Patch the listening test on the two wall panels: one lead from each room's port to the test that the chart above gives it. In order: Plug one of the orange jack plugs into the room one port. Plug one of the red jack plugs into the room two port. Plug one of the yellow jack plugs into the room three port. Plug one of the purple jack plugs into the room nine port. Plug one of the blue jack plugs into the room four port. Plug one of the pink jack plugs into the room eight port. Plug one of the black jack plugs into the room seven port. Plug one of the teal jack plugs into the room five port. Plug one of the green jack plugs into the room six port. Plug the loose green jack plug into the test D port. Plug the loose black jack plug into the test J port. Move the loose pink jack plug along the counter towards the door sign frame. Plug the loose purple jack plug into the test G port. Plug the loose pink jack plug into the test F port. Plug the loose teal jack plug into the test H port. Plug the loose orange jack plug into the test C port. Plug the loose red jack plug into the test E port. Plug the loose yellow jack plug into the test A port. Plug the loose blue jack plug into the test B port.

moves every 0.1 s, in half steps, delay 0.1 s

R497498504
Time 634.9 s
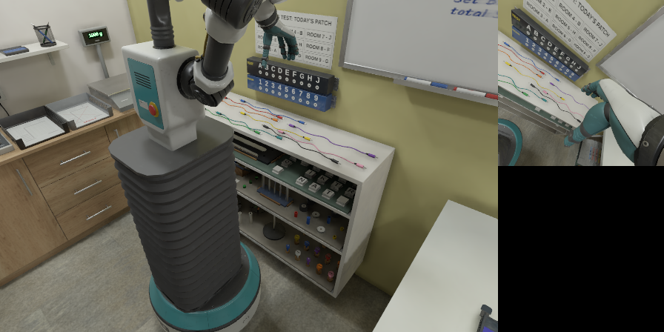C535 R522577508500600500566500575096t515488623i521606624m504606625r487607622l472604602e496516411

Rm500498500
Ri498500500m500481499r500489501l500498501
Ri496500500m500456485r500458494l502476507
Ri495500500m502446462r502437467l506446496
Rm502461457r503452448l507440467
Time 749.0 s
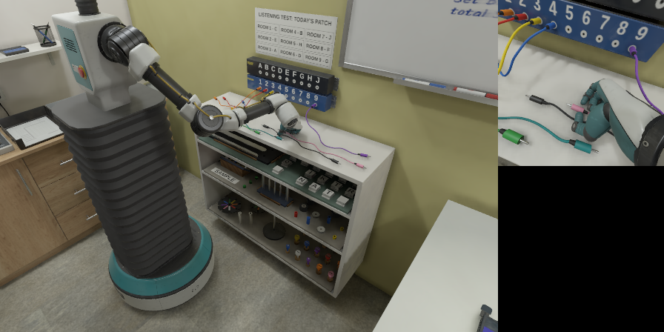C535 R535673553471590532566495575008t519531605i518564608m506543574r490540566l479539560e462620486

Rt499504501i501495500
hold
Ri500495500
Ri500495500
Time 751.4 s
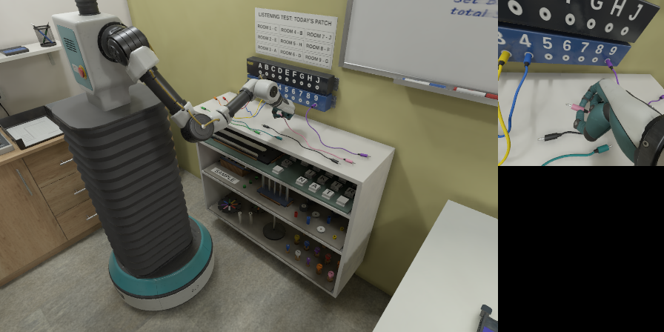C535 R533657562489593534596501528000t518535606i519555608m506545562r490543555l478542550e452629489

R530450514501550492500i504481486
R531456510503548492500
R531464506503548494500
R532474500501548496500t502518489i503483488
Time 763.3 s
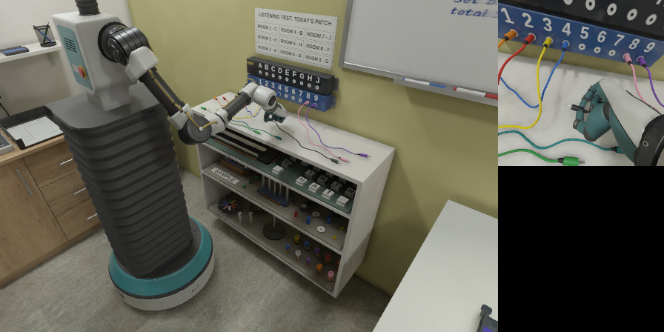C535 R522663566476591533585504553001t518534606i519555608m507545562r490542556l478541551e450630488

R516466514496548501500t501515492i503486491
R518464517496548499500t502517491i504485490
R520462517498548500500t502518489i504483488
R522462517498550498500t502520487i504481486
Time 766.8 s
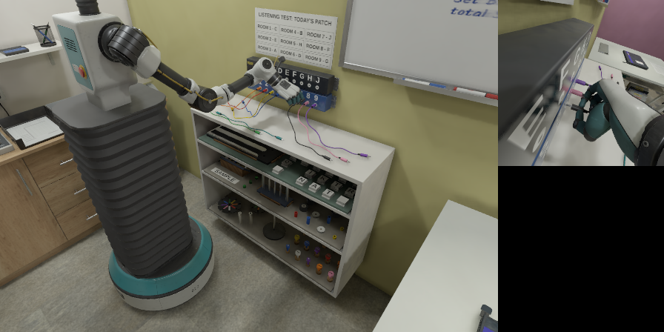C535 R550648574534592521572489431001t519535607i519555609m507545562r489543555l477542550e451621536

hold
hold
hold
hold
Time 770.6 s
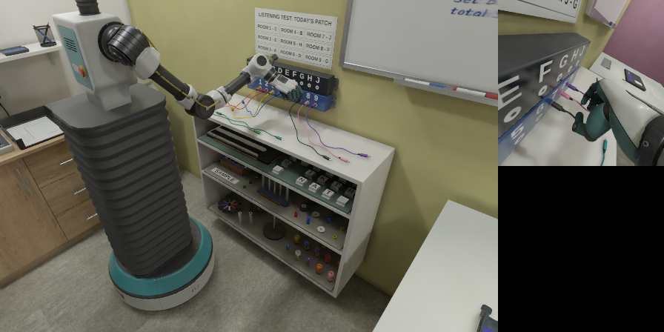C535 R546641565531595510584478451008t518530606i518564608m507543574r490541565l478539559e448626530

R463510444458452500500r500499501
R465518449458452500500
R466526455458452500500
R469532459457452502500
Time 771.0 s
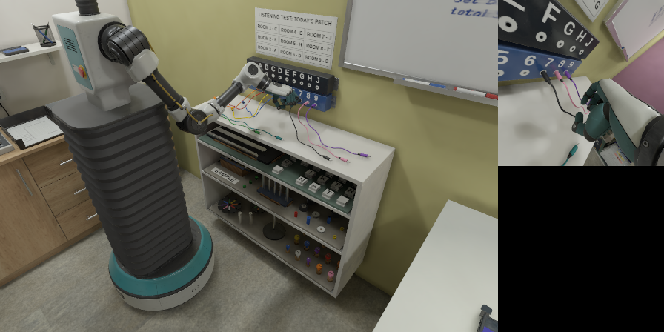C535 R538645553531595491595469493008t518530606i518564608m507543574r490540566l478539560e442634514

R473534464459452502500
R474538468459452504500
R476540470459452504500
R477542475461454503500
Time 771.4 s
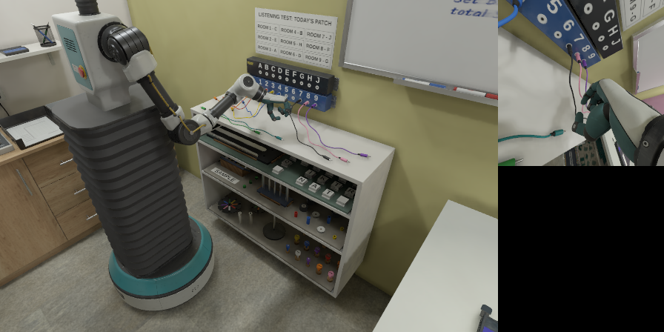C535 R533653544535590474590476536008t518530606i518564608m507543574r490540566l478539560e437638500

R481540477465458503500
R484534482471462502500
R486528484475468503500
R489526488482478502500
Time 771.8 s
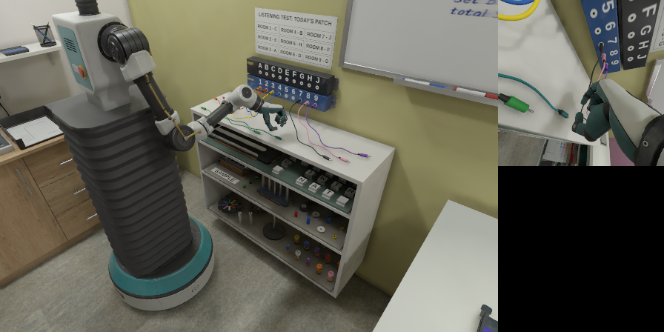C535 R530661539543583464574490566008t518530606i518564608m507543574r490540566l478539560e434639490

R493524495490486501500
R496520497494492501500
R498510500
R498502502
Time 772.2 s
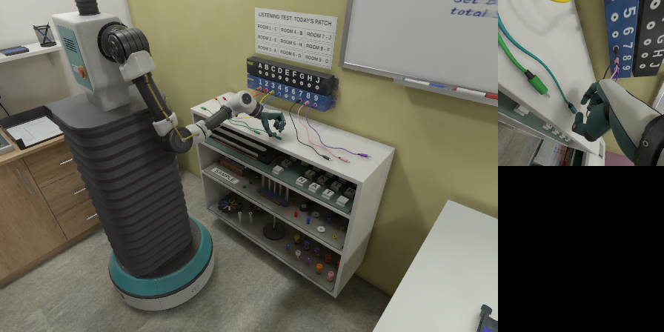C535 R529666538546581462568496573008t518530606i518564608m507543574r490540566l478539560e432639487

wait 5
R500498502
hold
hold
hold
R501508504502500498500
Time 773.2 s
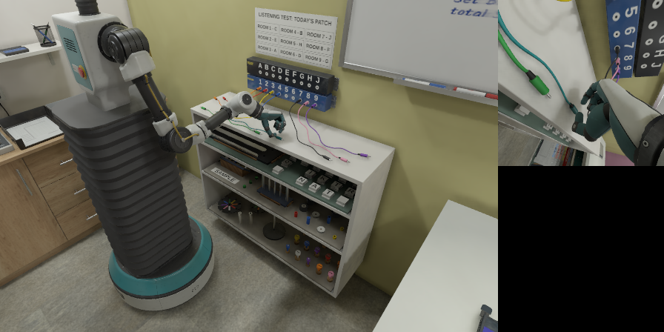C535 R529667538545581462568496573008t518530606i518564608m507543574r490540566l478539560e432639487

R503518506502498498500
R501520506
R499516504
R498512502
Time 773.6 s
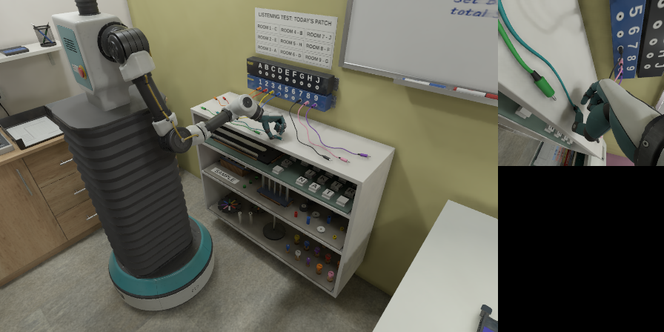C535 R530670539546581463567495574008t518530606i518564608m507543574r490540566l478539560e431639488

R498506500
hold
Rt500500501
Rt500504501i500495500
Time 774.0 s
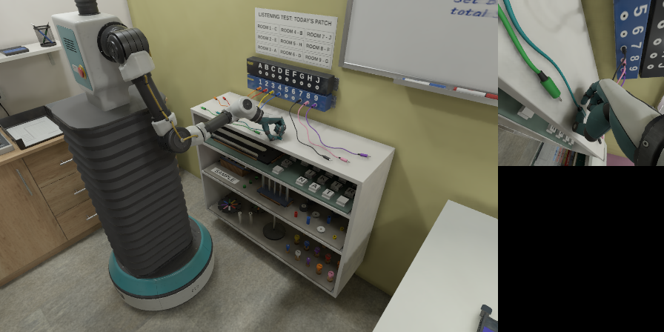C535 R530672539546581464567495574008t517531605i518564608m507543574r490540566l478539560e431639489

hold
Ri501495500
Rt501502500i501495500
Ri501495500
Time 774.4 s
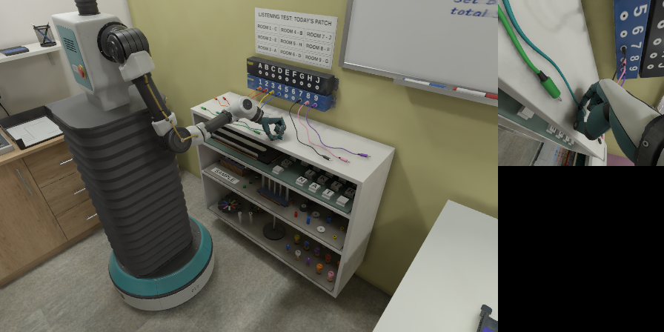C535 R530672539546581464567495574002t517534606i518560608m507543574r490540566l478539560e431639489

Rt501498499i500499499
Rt501502498i501496497m500500498r500500498l501500499
Rt501506497i501493496m500500497r500500497l501501497
Rt501508497m500500497
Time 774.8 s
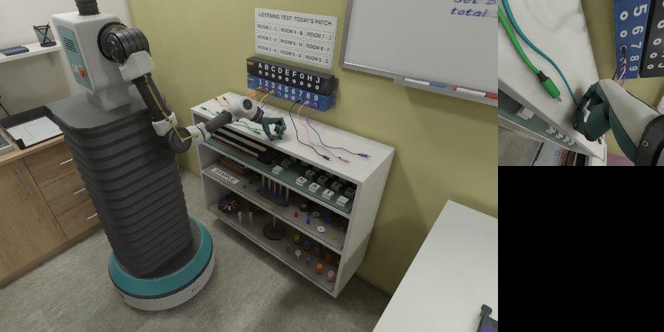C535 R530672539546581464567495574002t517534605i519557607m507543574r490540566l478539559e431639489

Rt501509497i501492497m500500497r500500497l501501497
Ri502491496m500500497r500500497
Rm500500497l500500498
Rm500500497r500500497l500500498
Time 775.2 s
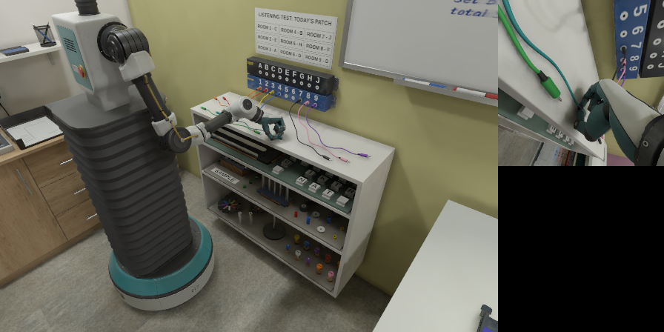C535 R530672539547581464567494574001t517535606i519557608m507544570r490540562l479540555e431639489

hold
R498500500t501511494i501489494m500500497r500501497l500501498
R497482504500498502500t503517490i503484490m500500497l500501498
R496464512497492504500t503519489i504482488
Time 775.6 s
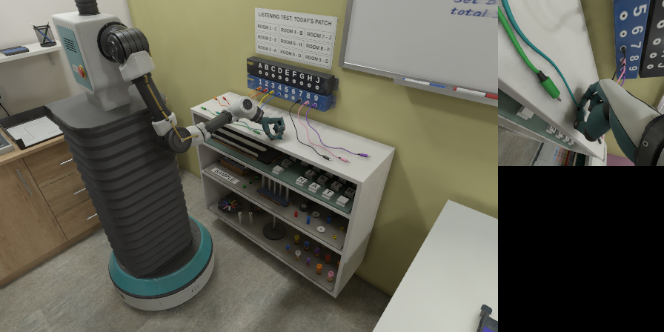C535 R530672539546581464567494574001t517535606i519557608m507544566r490540559l478540553e431639489

R494454525495480505500t502516491i503485490m500501498r500501499l500501498
R491456537493468509500t501511494i502489494m500501498r500501498
R488454545492460511500t502509495i502490495
R488452547492454513500t502510495i502489494m500501499r500501499
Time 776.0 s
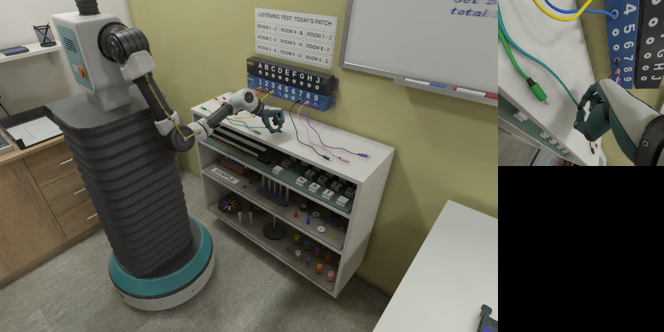C535 R529664544548582468556500583001t517535606i519557608m507545563r490542556l478542551e434638489

R488454547492452511500t502512493i503488492
R488454547493452509500t502515492i503486491
R490456545495450509500t502517490i503484490
R492458543497450508500t502518489i504483489
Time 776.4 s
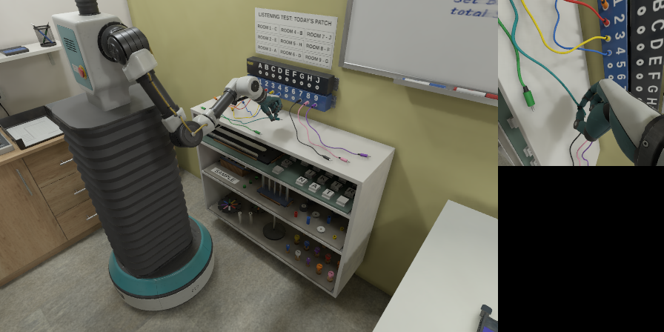C535 R526655554550584480524509597002t517535606i518557608m507545562r490542556l478542550e442635491

R497460540497450506500t502520487i504481487
R498462540499450506500t503520487
R504466541503452506500
R509470540505452505500i504481486
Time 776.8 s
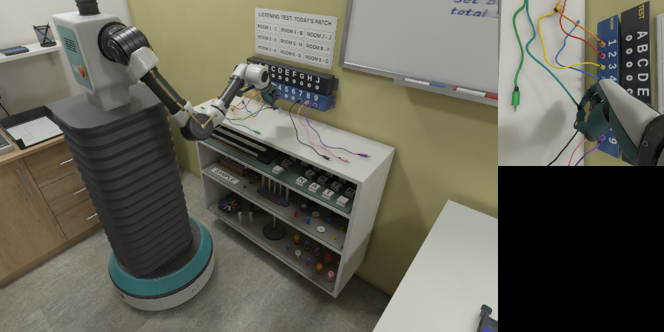C535 R526647564550586497486511598001t517535606i519557609m507545562r490542556l478542550e452630494

R513478540510450503500
R514484542512452504500
R515494540516454504500
R513500540520456503500
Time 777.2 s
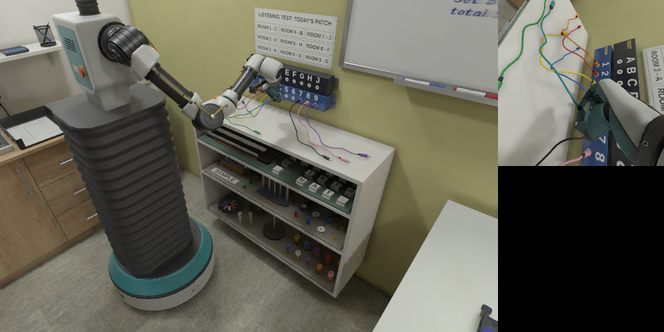C535 R529643574544587519452505588001t517535606i519557609m507545562r490542556l478542550e462622500

R509506534520464501500
R506508527518472500500t503518489i504483488
R503510521514478500500t502514492i503486491r499501499
R503508519510484499500t502509495i502490494
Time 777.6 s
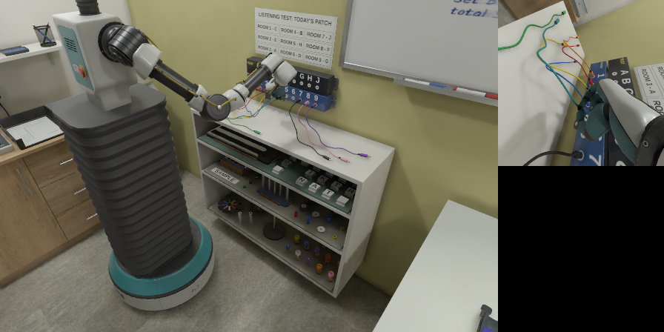C535 R531645582534584542430493571001t517535607i518557609m507545562r490542556l478542550e467617506

R502506512r500501500
R501504508502498498500
hold
hold
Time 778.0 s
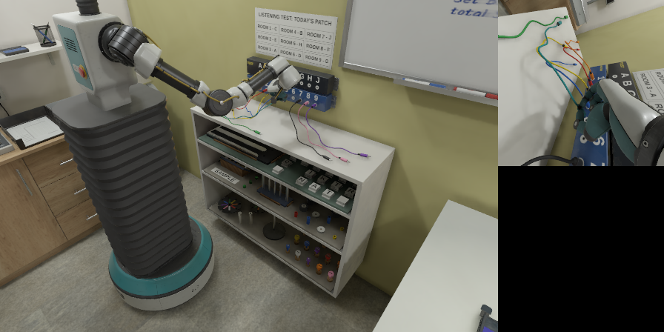C535 R532647585531581549425490565002t518534607i518557609m507545562r490543555l478542550e468615510

R498496500
hold
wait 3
R496496497
R494496497
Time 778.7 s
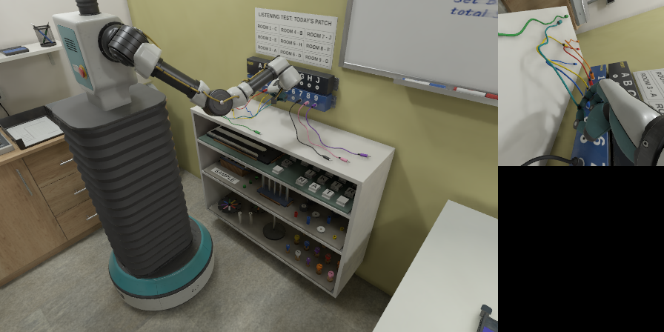C535 R532647586532581549425490565002t518534607i518557609m507545562r490543555l478542550e468615510

hold
hold
hold
R501496504498496502500
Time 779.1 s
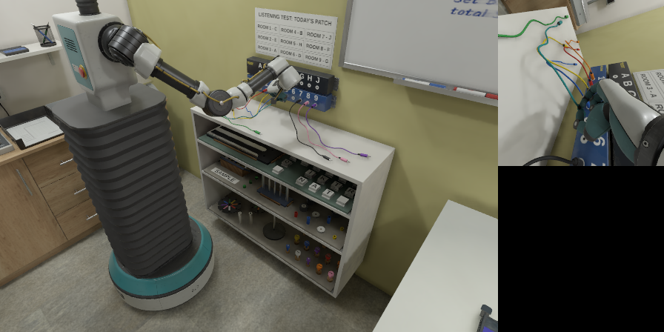C535 R532647585532581549425490565002t518534607i518557609m507545562r490543555l478542550e468615510

R505496507498494502500t500510495
R505496509498492502500
R503498508498492502500
R503496508
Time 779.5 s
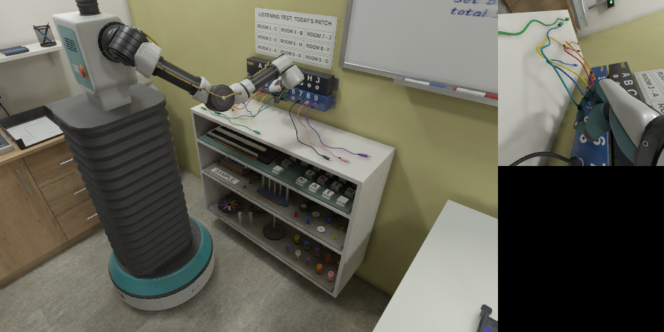C535 R533647587528582549422489562002t517534607i518557609m507545562r490543555l478542550e470612514

R503496506
R503496506
R503494506
R501496506
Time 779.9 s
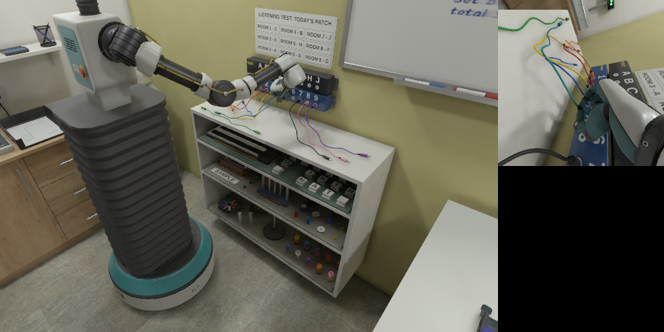C535 R535647588527583549422489561002t517534607i518557609m507545562r490543555l478542550e471609518

hold
hold
hold
hold
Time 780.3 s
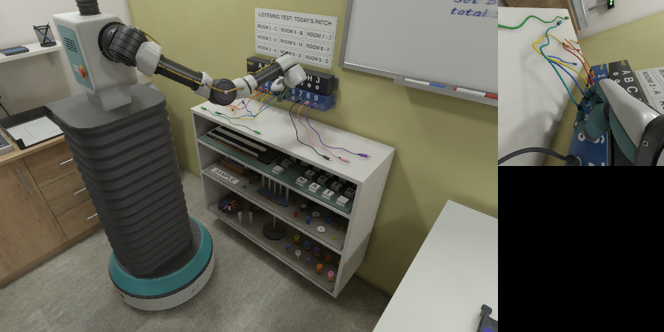C535 R535647589527583549422489561002t517534607i518557609m507545562r490543555l478542550e472608519

R498496502500504498500t501512494i502488492
R498496502502506498500
R496496499505504497500t501513493i500488492
R496496497503502496500i495491494
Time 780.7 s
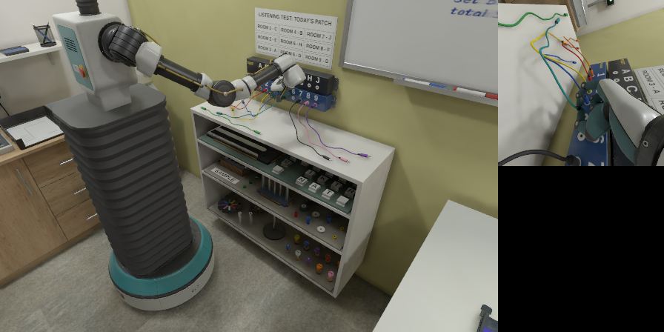C535 R536647589529582549423489563000t515536606i526554607m507545562r490543555l478542550e471609518

R498494500505502497500t504511494
R500494502505502497500t505513493i502486490
R498498500505500497500t504511495i503489493
R498496502505500497500i502489493
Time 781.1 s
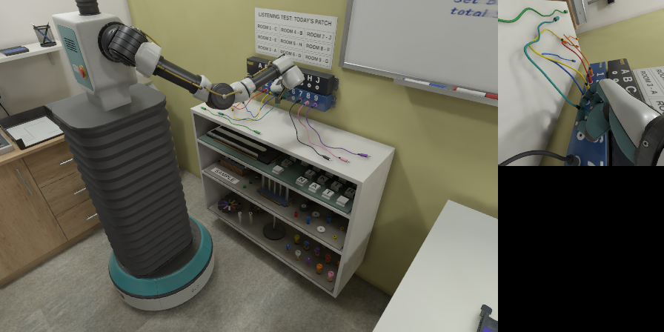C535 R536647589532580551424489564000t517536606i520556608m507545562r490543555l478542550e470611516

R500496502i498489493
R501496504
R501496504
R501492506t504512493i498486490
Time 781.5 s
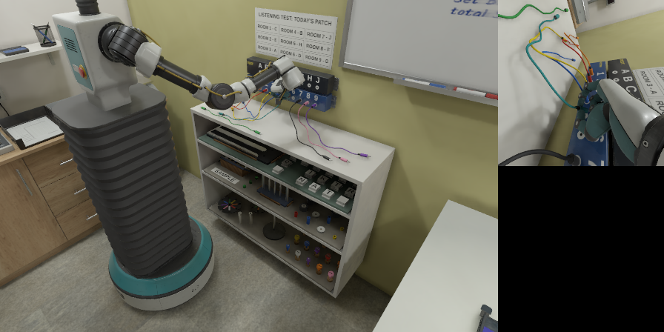C535 R536647590533579553424489564000t516536606i523556608m507545562r490543555l478542550e470611516

R501494506t505515492i500484489
Rt505517490i501482487
Rt505519488i503481485
Rt504522486i505479484
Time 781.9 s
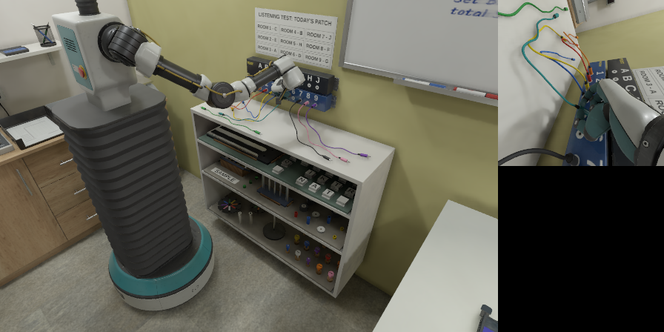C535 R537647590533578553424489564000t518536606i519556608m507545562r490543555l478542550e471610517

Ri505478483
hold
R496494499i505479484
R487496490498500500500t503521487i505480485
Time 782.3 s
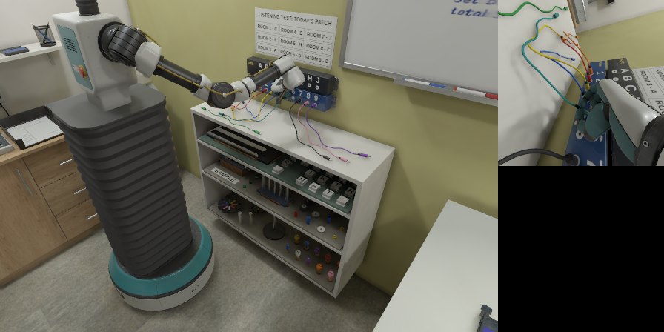C535 R537647590533578553424489564000t518536606i519556608m507545562r490543555l478542550e471610517

R478496481496502501500t503520488
R475496476495502503500t502516491i504484489
R479496477495502505500t502512494i503487492m500500499r500501499l500501499
R484496484t501508496i502491494
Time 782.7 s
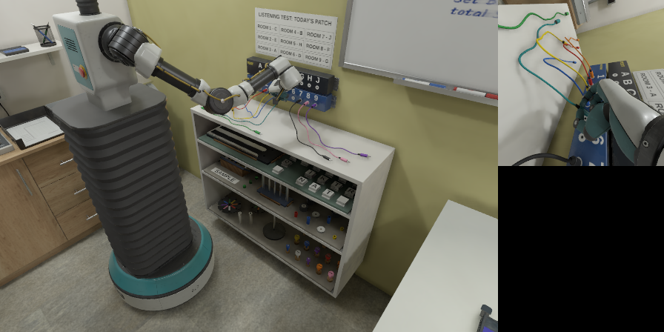C535 R533647586532580550424490565000t519536606i519556608m507545562r490544555l478542550e469614512

R489496492498502502500
Rm500500501r500499500l501499501
hold
hold
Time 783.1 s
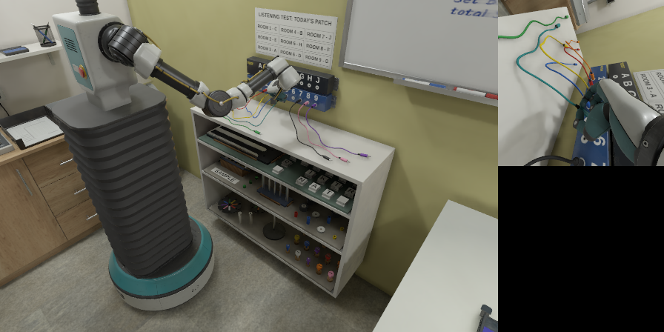C535 R532647585532581549425490566000t519535606i519556608m507545562r490544555l478542550e468615509

R496496499
hold
R493490493500502502500
R486478482498504502500
R481474473495512505500
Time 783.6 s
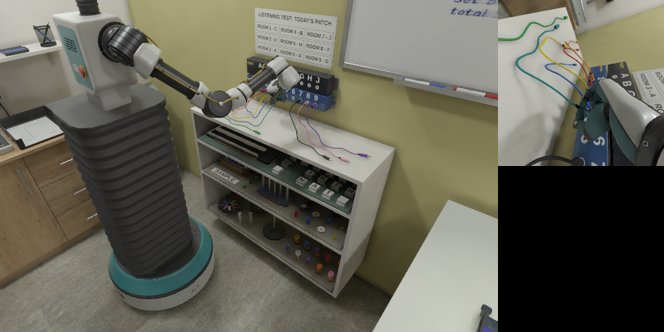C535 R531646584531582548426489567000t519535606i519556608m507545562r490543555l478542550e468615508

R484480472492522511500
R488490470490532513500
R489496466488538516500
R485504464490542517500
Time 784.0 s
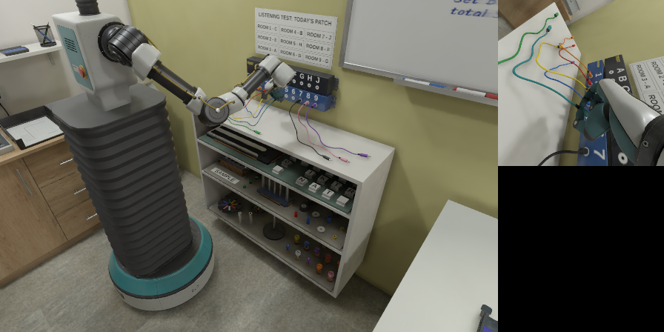C535 R529643577533587536441489580000t519535606i519556608m507545562r490543555l478542550e466618499

R483510461490544517500
R483514459490544517500
R485516460492544517500t500509496i502490494r499500501
R485522460494546515500t500508496i502491494
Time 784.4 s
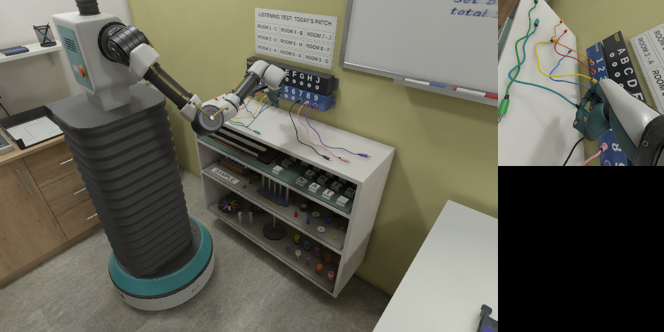C535 R526647567530593519471490595000t519535606i519556608m507545562r490543555l478542550e462621489

R487526460494546513500
R489528460496546514500
R491530460498546514500
R493530461498546514500
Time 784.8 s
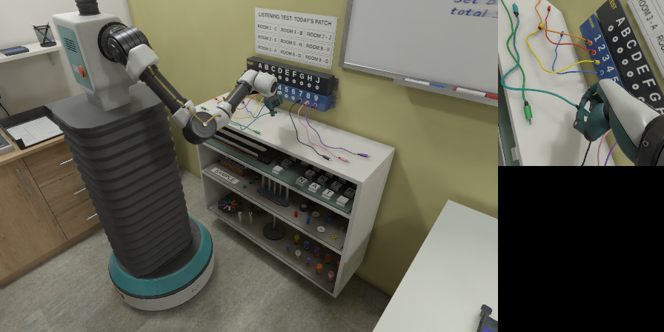C535 R523653558524597506506492600001t518535606i519556608m507545562r489543556l478542551e456623479

R497532463500546512500
R499534465503546510500
R499534465503546510500t501510496i502490494
R498532467503540510500t500508496i501491494
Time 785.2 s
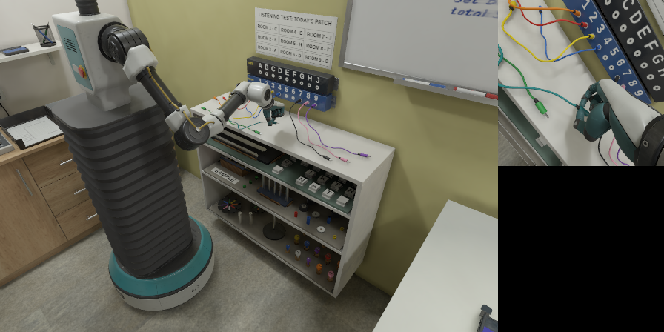C535 R523661549516599500540494591001t518535606i520556608m507545562r489543556l478542551e451625473

R498532473503534506500t501508496
R498534482501524504500
R499534492i502491495
R498528498498502500500
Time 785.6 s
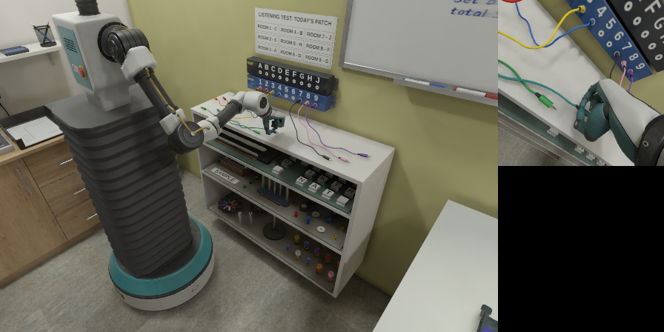C535 R523668544511599499559494580001t517535606i519556608m507545562r489543556l478542551e446627471

R498518502
R500506502
R500500502
hold
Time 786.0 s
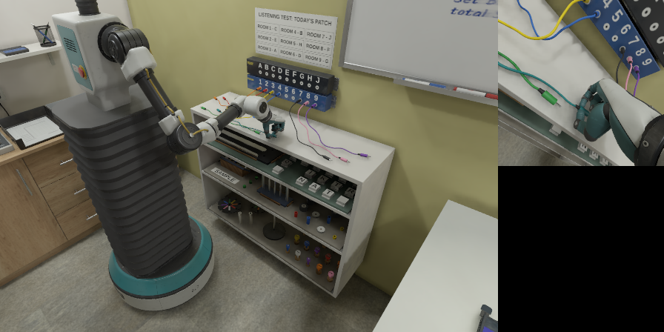C535 R523672544511599498560495580001t517535606i519556608m507545562r489543556l478542551e444629473

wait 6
R500498502
Rt501506498i501493496
Rt500502499i500498499
R498496502t500499500i500501500
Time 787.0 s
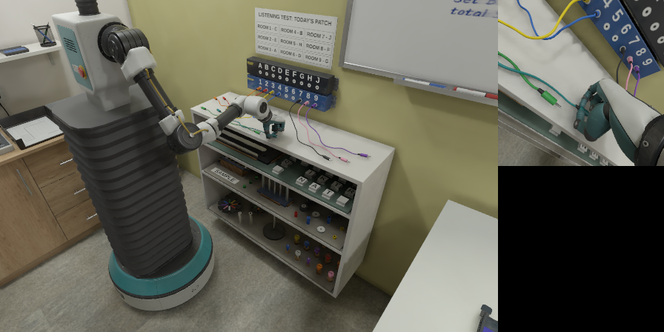C535 R523672544511599498560495580001t517535606i519556608m507545562r489543556l478542551e444630473

Rt500496501i500503500
Rt500495501i500505500
Rt500494501i499507499m500499505r500498503l500498504
Rt500499500i499504500m500499506r500499503l500499503
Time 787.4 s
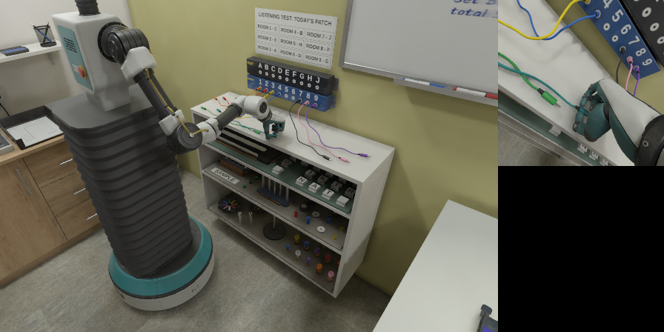C535 R523672544511599498560495580008t517530607i519561608m507545563r489543556l478542551e444630473

Rt500501499m500500506r500498506l501498505
R498494500m499500506r500499504l501499503
R493478495m499499505
R489460488498500498500m500499504r500500502l500500502
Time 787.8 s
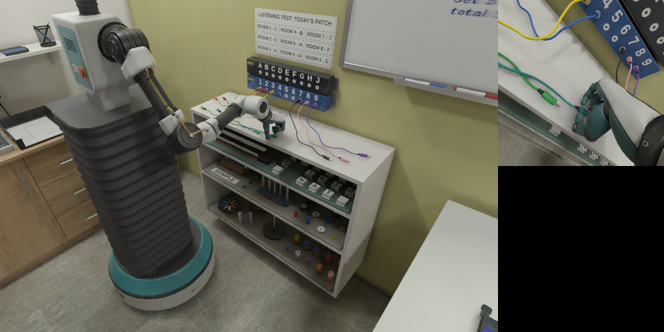C535 R523672544511599498560495580009t517530606i518564608m506544571r490541562l478539556e444629473

R493458491492500485500
R498468500484500472500r500500502
R501482506477502464500r500500502l501500502
R503490510473504460500
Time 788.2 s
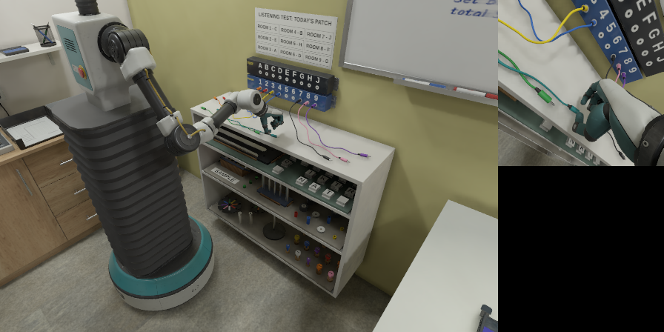C535 R523664542525596490559493581008t517530606i518564608m506543574r490541564l478539558e443629471

R501496508473504464500
R497500506476502470500
R498508502481502479500
R498514500487502488500
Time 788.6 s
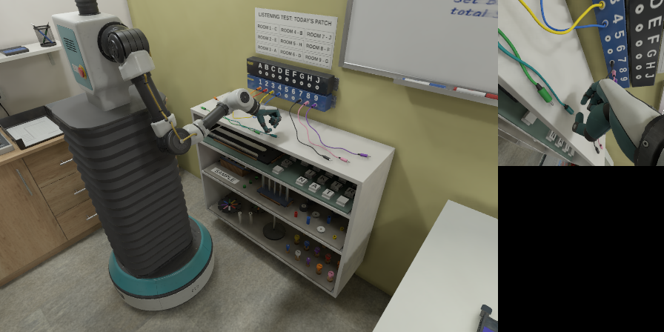C535 R524664543547584473559493581008t517530606i518564608m506543574r490541566l479539559e432638483

R498514502
R498510502498500498500
hold
hold
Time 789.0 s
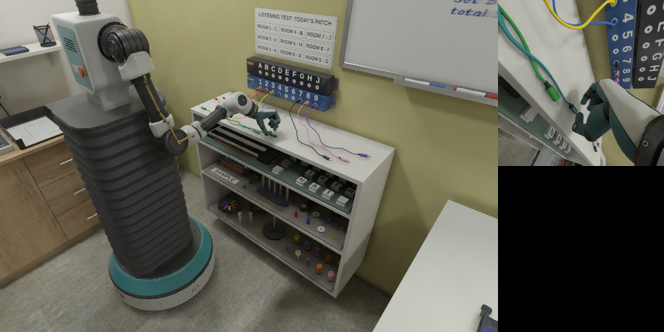C535 R524667543550581469559494581008t517530606i518564608m506543574r490541566l479539559e428640487

hold
R500510502498496500500
R501522504498492500500
R501524504500492500500
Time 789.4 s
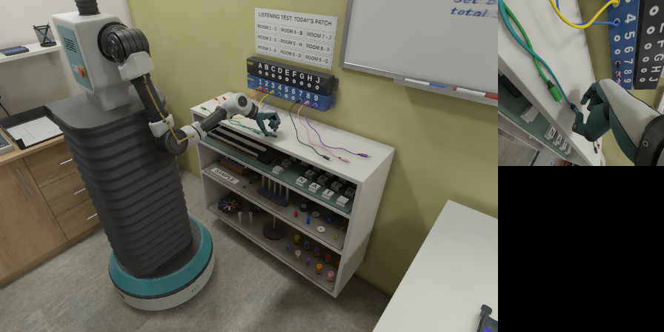C535 R524669543551581469557495582008t517530606i518564608m506543574r490541566l479539559e428640487

R499518504
R498512502
R498504502
R498504500t501500501
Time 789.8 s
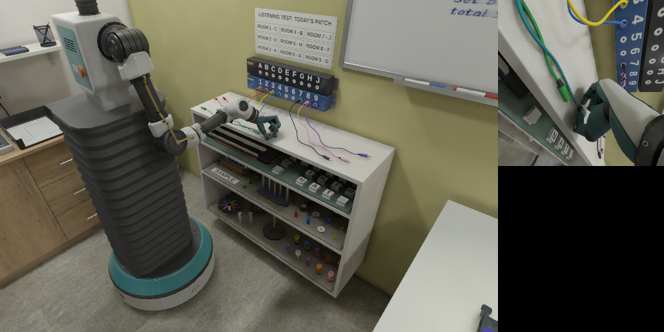C535 R524672544552581471555495583008t516530606i518564608m506543574r490541566l479539559e427640487

Rt502500501
hold
Rt502504501i501495500
Rt501504501
Ri500495500
Rt501502500i500495500
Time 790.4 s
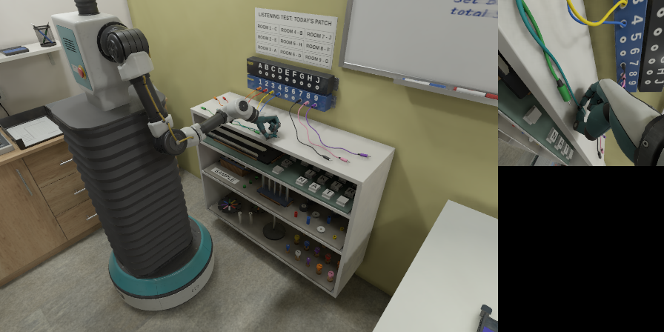C535 R524672544552581471555494583003t517534606i518560608m506543574r490541566l479539559e427640486

Rt501502500i500495500
Rt501499499i500498499
Rt501502498i501496497m500500498r500500498l500500498
Rt502506496i502493495m500500497r500500497
